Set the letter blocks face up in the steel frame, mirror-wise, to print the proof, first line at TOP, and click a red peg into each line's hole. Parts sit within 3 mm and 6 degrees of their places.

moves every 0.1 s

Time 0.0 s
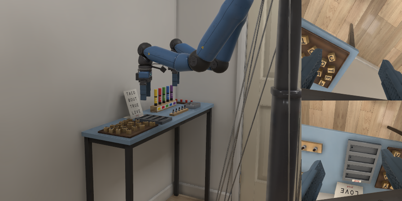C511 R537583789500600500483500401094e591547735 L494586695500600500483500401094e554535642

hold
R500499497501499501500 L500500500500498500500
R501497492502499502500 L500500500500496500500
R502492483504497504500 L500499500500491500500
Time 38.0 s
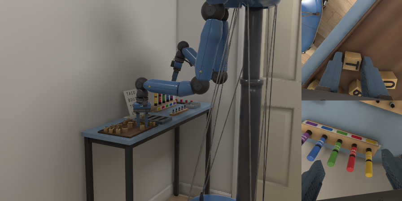C511 R537585859475595520491519402094e604572804 L488633737500600500400500498033e562571707

L500500500
L500500500500500500467
hold
hold
hold
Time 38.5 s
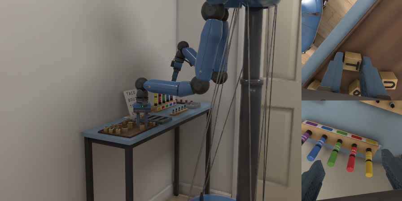C511 R537585859475595520491519402094e604572804 L488633737500600500400500498026e562571707

hold
hold
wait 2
L500489500
L500479501
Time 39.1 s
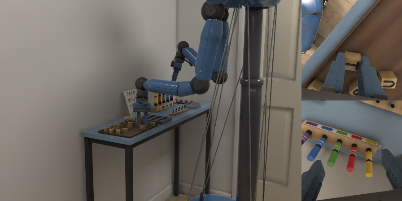C511 R537585859475595520491519402094e604572804 L488633737500600500400500498025e563571707

L501477505500501500500
L502480512500504500500
L503484524500508500500
L505488536500511500500
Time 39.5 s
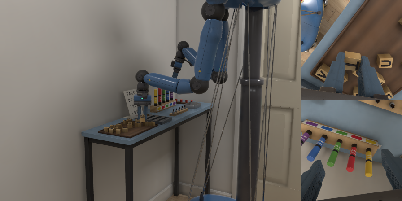C511 R537584859475595520491519402094e604572804 L489622743500600500400500505025e561570709

L506492548500515500500
L507496557500518499500
L508499561500519499500
L508501560501519500500
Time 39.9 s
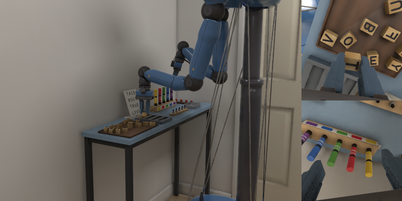C511 R537585859475595520491519402094e604572804 L492620767500600499404500530025e555568718

L507504551501517500500
L505506539501513500500
L503508525501508500500
L502509513501504500500
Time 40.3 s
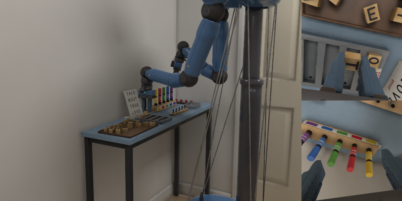C511 R537585859475595520491519402094e604572804 L494622784500600500412500547025e550564728

L501506506
L500502501500501500500
hold
hold
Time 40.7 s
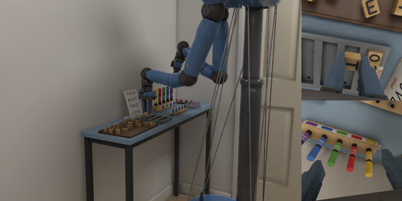C511 R537585859475595520491519402094e604572804 L494625786500600500413500550025e550564729

L500506500500499500500
L500511500
L500513499
L500513499
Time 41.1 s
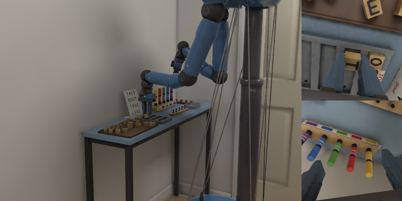C511 R537585859475595520491519402094e604572804 L494629786500600500413500549025e549564729

L500511499
L499508498500500500510
L499504499500500500508
L500501500
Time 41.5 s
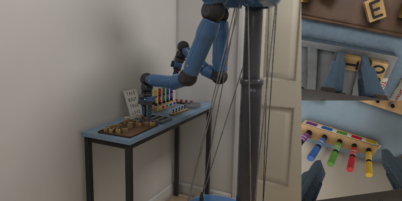C511 R537585859475595520491519402094e604572804 L494632785500600500413500549025e549564729

hold
hold
hold
hold
hold
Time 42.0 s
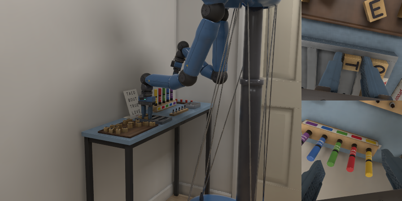C511 R537585859475595520491519402094e604572804 L494633785500600500413500549033e549564729

L500492500
L500484499
L498484495500498500500
L494487489500495500500
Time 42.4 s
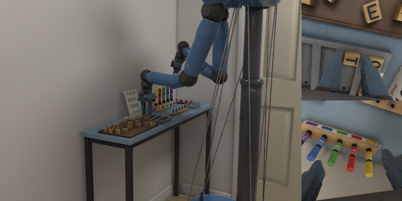C511 R537585859475595520491519402094e604572804 L493627784500600500412500547033e550564728

L489490479500490500500
L483492468500485500500
L477495457500480500500
L473497450500477500500
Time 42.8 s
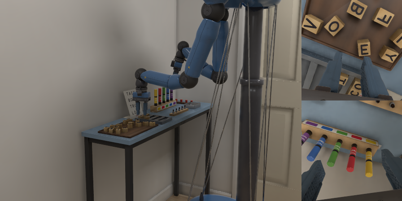C511 R537585859475595520491519402094e604572804 L485624768500600500403500524033e550566722

L471499447500476500500
L472502448499476500500
L476504455499479500500
L481506465500483501500
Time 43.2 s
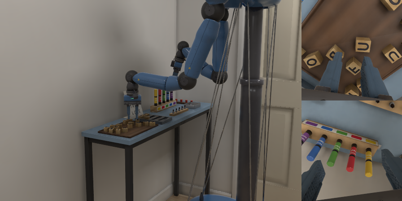C511 R537585859475595520491519402094e604572804 L474625747500600500400500490033e547566715

L488508478500489501500
L494510488499495500500
L497506495499498500500
hold
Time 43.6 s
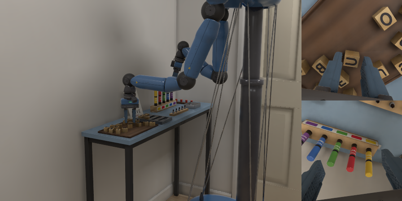C511 R537585859475595520491519402094e604572804 L471628742500600500402500482033e546566714

hold
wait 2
L500504501
L500508501500499500500
L500511500
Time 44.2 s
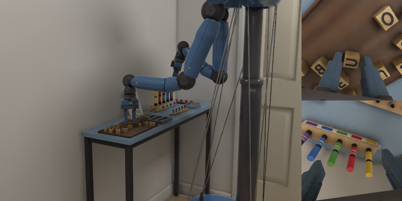C511 R537585859475595520491519402094e604572804 L471629742500600500402500482033e546566714

L500511500
L500507500
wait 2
L500500500500500500467
hold
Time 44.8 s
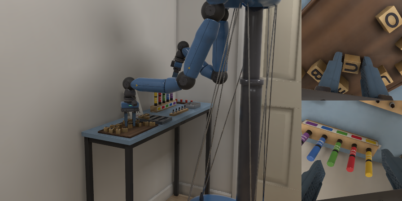C511 R537585859475595520491519402094e604572804 L471633742500600500402500481033e545566714

hold
hold
hold
hold
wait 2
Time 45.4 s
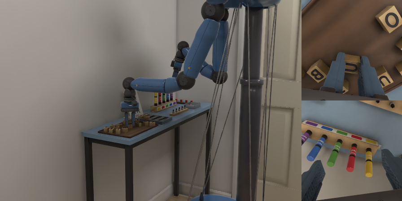C511 R537585859475595520491519402094e604572804 L471633742500600500402500481025e545566714

L500489500
L501478500
L502477503500496500500
L504481507500490500500
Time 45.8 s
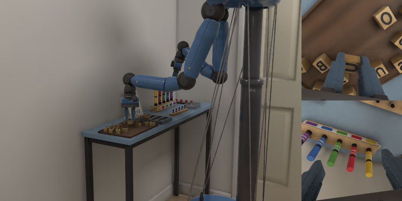C511 R537585859475595520491519402094e604572804 L471626743500600500402500479025e546566714

L507484513500481500500
L511488520500472500500
L515492527500462500500
L518495531500455500500
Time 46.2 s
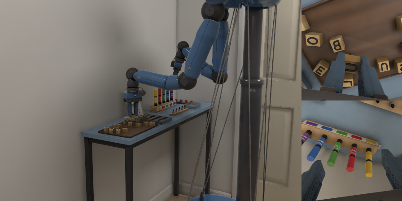C511 R537585859475595520491519402094e604572804 L476621751500600500419499441025e548566716

L519497533501452500500
L518499533501452499500
L518500533501452499500
L518500534500451500500
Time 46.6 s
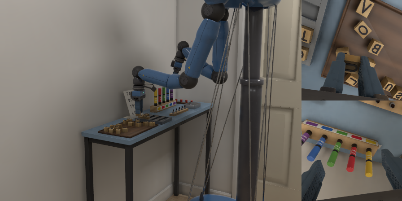C511 R537585859475595520491519402094e604572804 L483620764500600500469500405025e549566720

L519500534500451500500
L519500533501452500500
L518501533501452500500
L517501532500452500500
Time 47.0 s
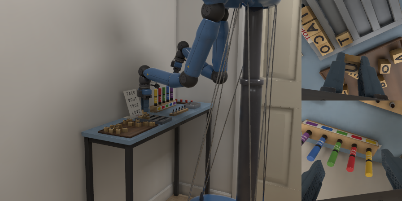C511 R537585859475595520491519402094e604572804 L492620781500600500549500413025e550565726

L515503528500459500500
L512506522501468500500
L508509514501479500500
L504509507500488500500
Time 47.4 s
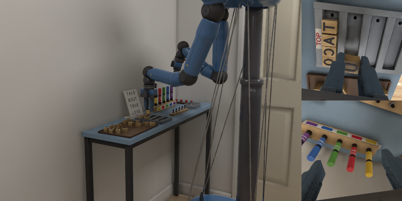C511 R537585859475595520491519402094e604572804 L497623791500600500584500446025e550563731

L502506502500495500500
hold
hold
hold
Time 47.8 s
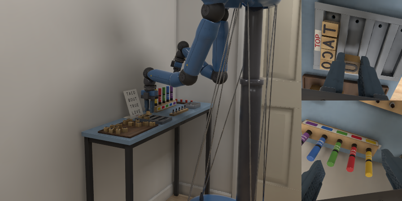C511 R537585859475595520491519402094e604572804 L497625791500600500587500450025e550563731

L500505501
L500511501
L500514500
L500513499
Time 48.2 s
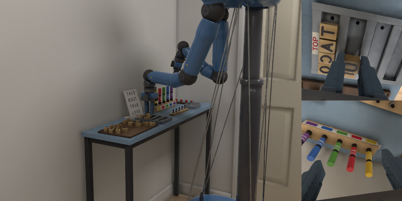C511 R537585859475595520491519402094e604572804 L497628792500600500587500450025e550563732

L499511499
L499508499500499500510
L500504499500499500508
hold
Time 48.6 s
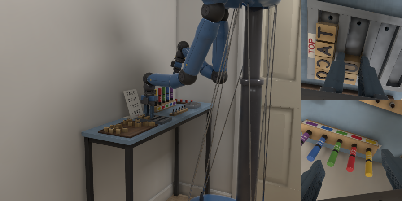C511 R537585859475595520491519402094e604572804 L497632791500600500587500451029e549563732

hold
L500500500
hold
hold
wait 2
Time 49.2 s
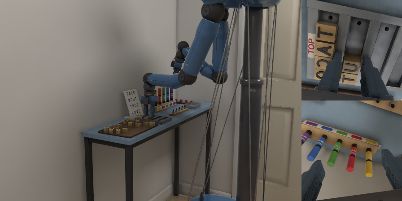C511 R537585859475595520491519402094e604572804 L497633791500600500587500451033e549563732

L500492500
L500485499
L500484496500497500500
L499487492500492500500
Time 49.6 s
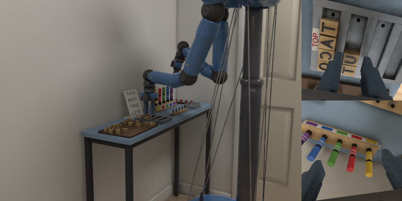C511 R537585859475595520491519402094e604572804 L497627790500600500589500454033e550563731

L497489484500484500500
L495491475500475500500
L494495466500467500500
L493497461500461500500
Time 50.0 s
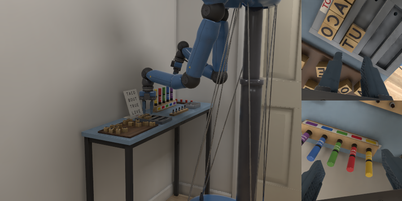C511 R537585859475595520491519402094e604572804 L495624778500600500600500494033e553566724

L493500459500459500500
L494502460500460500500
L495504466500465500500
L495506474499473500500
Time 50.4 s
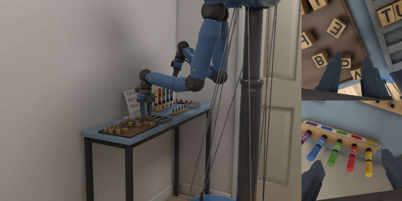C511 R537584859475595520491519402094e604572804 L493625762500600501588500548033e557569716

L497509483499482500500
L498509491500490500500
L500506496
hold
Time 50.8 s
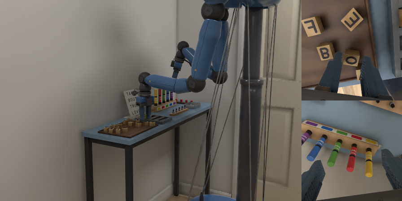C511 R537585859475595520491519402094e604572804 L492628758500600501580500559033e558569714

hold
hold
L500504501
L499508501500499500500
L499511501
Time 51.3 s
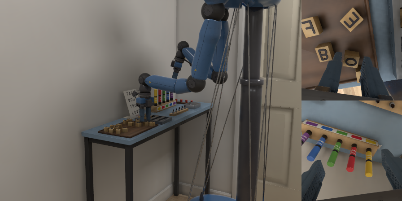C511 R537585859475595520491519402094e604572804 L492630759500600500580500560033e558569714

L500511500
L500507500
hold
L500500500
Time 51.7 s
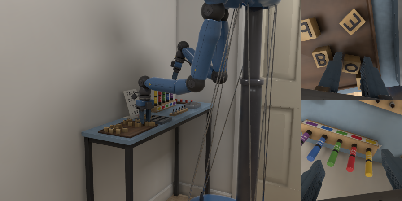C511 R537585859475595520491519402094e604572804 L492633759500600500580500560033e558569714

L500500500500500500467
hold
hold
hold
hold
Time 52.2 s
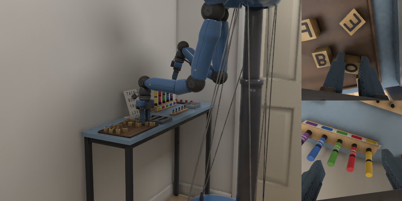C511 R537585859475595520491519402094e604572804 L492633759500600500580500560025e558569714

hold
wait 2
L501489500
L501478500500501500500
L501477504500504500500
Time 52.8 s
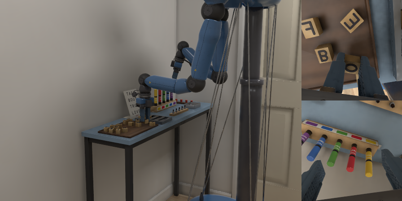C511 R537585859475595520491519402094e604572804 L492629759500600501580500560025e558569714

L502481509499508500500
L504484519499516500500
L506487529500525500500
L509492538500533500500
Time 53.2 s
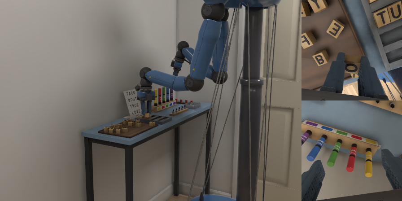C511 R537584859475595520491519402094e604572804 L493621767500600500592500538025e556568717

L511496544500539500500
L512498547500541499500
L511501546501540499500
L509504540501535500500
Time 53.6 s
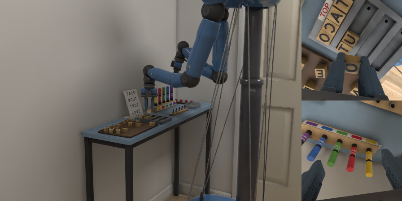C511 R537585859475595520491519402094e604572804 L498621787500600499598500479025e552565728

L507506531501528500500
L505508519501518500500
L503509510501509500500
L502506504500504500500
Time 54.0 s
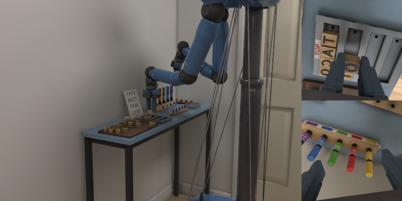C511 R537585859475595520491519402094e604572804 L500624796500600500587500451025e550562734

hold
hold
hold
L499506500
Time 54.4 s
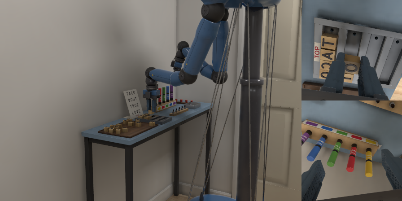C511 R537585859475595520491519402094e604572804 L500625797500600500587500450025e550562734

L499512500500499500500
L499513500
L500512499
L500511499
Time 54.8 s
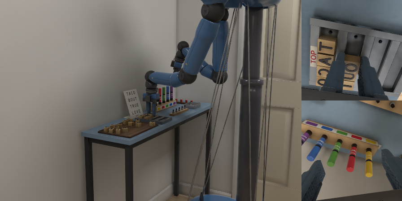C511 R537585859475595520491519402094e604572804 L500631796500600500587500451025e550562735

L499509499500500500510
L499504499500500500508
hold
L500500500
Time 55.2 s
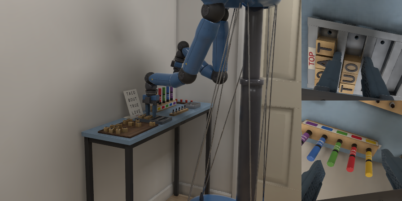C511 R537585859475595520491519402094e604572804 L500632796500600500587500451035e549561735

hold
hold
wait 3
L500492500
L500485499
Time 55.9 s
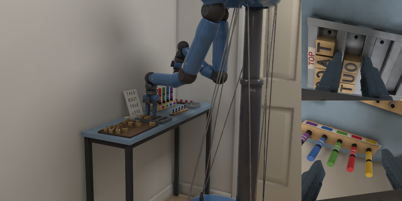C511 R537585859475595520491519402094e604572804 L500631796500600500587500451033e549562735

L498484495
L496486489
L491489478
L486492466500501500500
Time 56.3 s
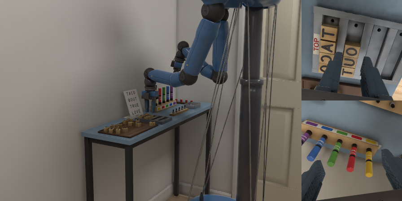C511 R537585859475595520491519402094e604572804 L499626793500600500587500451033e550563731

L481495454500502500500
L478497446
L477500443500501500500
L478502445500502500500
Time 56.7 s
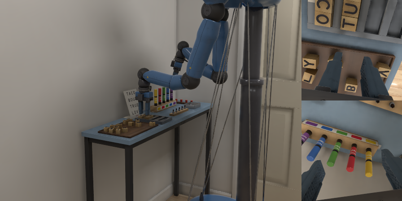C511 R537585859475595520491519402094e604572804 L489624769500600501586500449033e552567720

L481504453
L485506463
L490508476
L494510487
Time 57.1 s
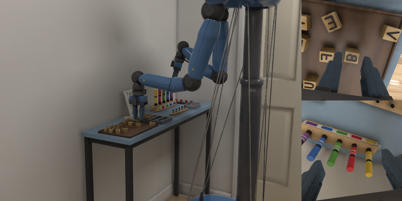C511 R537585859475595520491519402094e604572804 L482626752501600501585500448033e553568714

L497506495
L500502499
hold
hold
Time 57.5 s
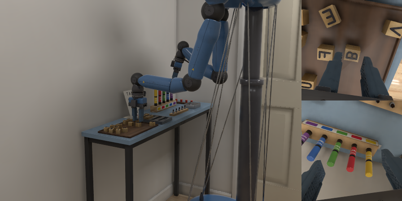C511 R537585859475595520491519402094e604572804 L482628751500600500585500448033e553568714

hold
L500499500500501500500
L500502500
L499506501
L499509501
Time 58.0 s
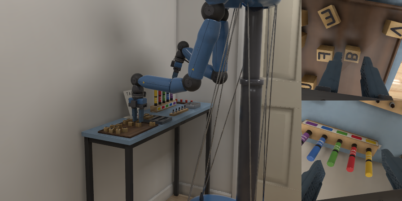C511 R537585859475595520491519402094e604572804 L482629751500600500585500447033e553568714

L500511500
L501510499
hold
hold
